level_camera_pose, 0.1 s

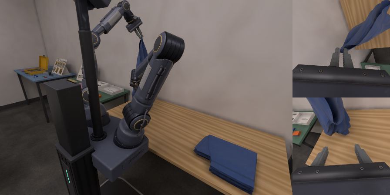R -36 336 959, 5 61 79, 95 22 -24, 70. L -40 -6 1187, 50 79 36, -76 60 -25, 9. Base. Camera 1458, 1 38 92, 100 -2 0
R491584490505561579595522476070 L490499547550579536424560475009 B500500500

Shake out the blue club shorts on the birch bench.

R493581495513554583593524471070 L490498547550579536424560475006
